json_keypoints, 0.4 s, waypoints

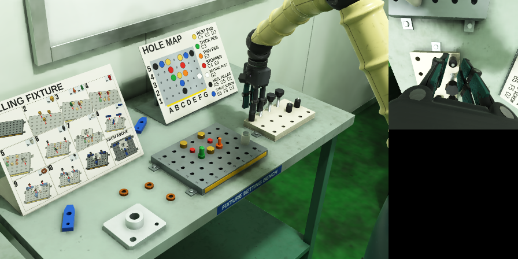R 617 -605 86, 1 0 -100, 78 -63 0, 30. Camera 290 883 913, 29 -80 -53, -93 -36 3
{"arm": {"points": [616.4, -605.6, 205.6, 597.8, -589.7, 85.5, 636.5, -621.2, 85.7]}}

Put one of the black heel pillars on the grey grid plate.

{"arm": {"points": [615.6, -605.4, 174.2, 597.1, -589.6, 54.1, 635.8, -621.0, 54.4]}}
